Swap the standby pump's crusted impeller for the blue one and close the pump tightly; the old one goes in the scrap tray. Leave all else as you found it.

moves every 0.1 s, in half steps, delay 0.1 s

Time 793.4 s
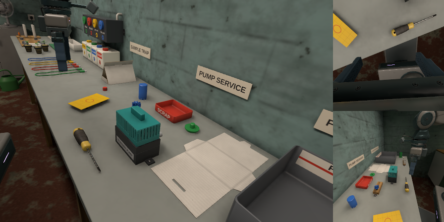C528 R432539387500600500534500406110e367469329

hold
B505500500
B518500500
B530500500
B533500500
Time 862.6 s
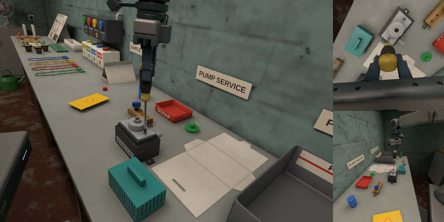C528 R494536364501600500535500594031e409474339

R501500498500616500500
R500500500500616500500
R500500500499616502500
R500500500499616502500
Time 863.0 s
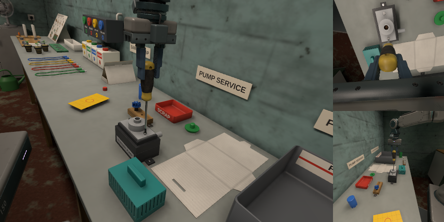C528 R494536364500600499593500536031e409474340

R500500500500616500500
R500500500500616500500
R500498500500618500500
R500500500500618500500
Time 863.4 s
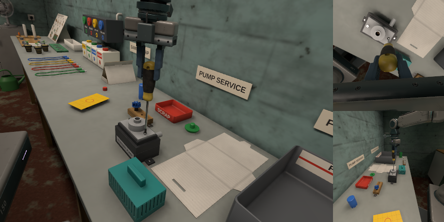C528 R494536364499600499588500453031e409475342

R498500499500616500500
R498500499500616500500
R500498500500616500500
R500498500500616500500
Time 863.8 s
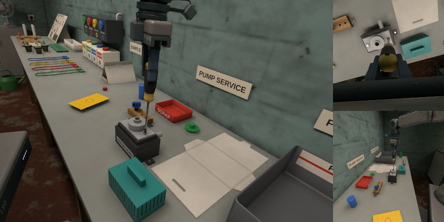C528 R494536364499600500522500403031e409475343

R500500500500616500500
R500500500500618500500
R500500500500618500500
R500500500500616500500e496500514
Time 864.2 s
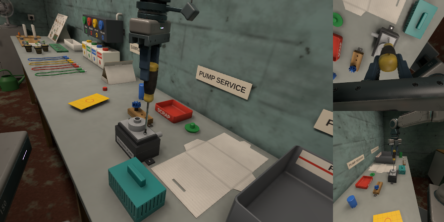C528 R494536364500600501441500419031e408475345

R500500500500616500500
R500500500500616500500
R500500500500608500500
R500504500500570500500
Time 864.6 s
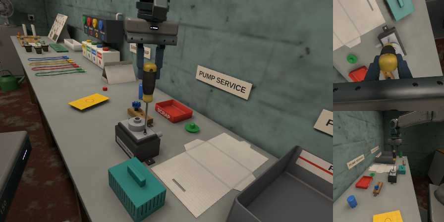C528 R494536364500600501401500490031e407475347

R500508500500518500500
R500506500500456500500
R500504500500410500500
R500504500500388500500
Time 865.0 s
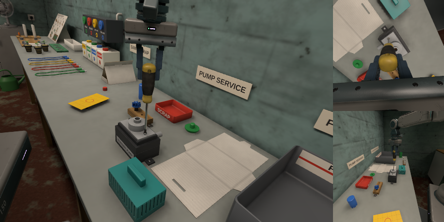C528 R494536364500600501405501469031e407474346

R501504498500382500500
R501504498500380500500
R500504500500380500500
R500504500500380500500
